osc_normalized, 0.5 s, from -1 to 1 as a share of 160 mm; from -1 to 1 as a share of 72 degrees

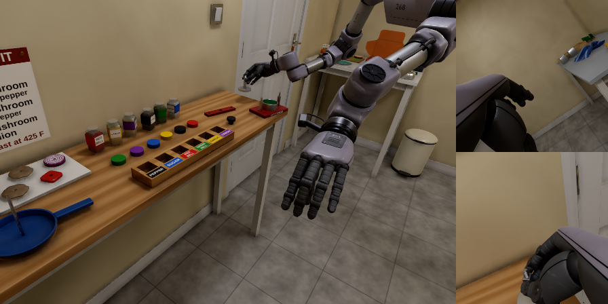R 388 -525 979, 75 -13 -65, -17 -99 0, 7, tips 15 36 124, 21 57 126, 5 58 125, -11 51 122, -29 53 109. L 807 375 1060, 40 28 -88, -76 -44 -48, 96, tips 15 12 123, 26 -105 124, 5 -106 125, -16 -106 122, -40 -102 103. Base. Camera 1117 652 1383, -42 -75 -51, -89 45 8

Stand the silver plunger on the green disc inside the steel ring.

[-0.264, 0.649, 0.027, 0.006, 0.003, 0.261, 1.00, 0.000, 0.000, 0.000, 0.000, 0.000, 0.000, 0.000, 0.000, 0.000, 0.000, 0.000, 0.000, 0.000, 0.000, 0.000, 0.000, 0.000, 0.000, 0.000, 0.000, 0.000, -1.00, 0.000, 0.000, 0.000, 0.000, 0.000, 0.000, 0.000, 0.000, 0.000, 0.000, 0.000, 0.000, 0.000, 0.000, 0.000, 0.000, 0.000, 0.000]
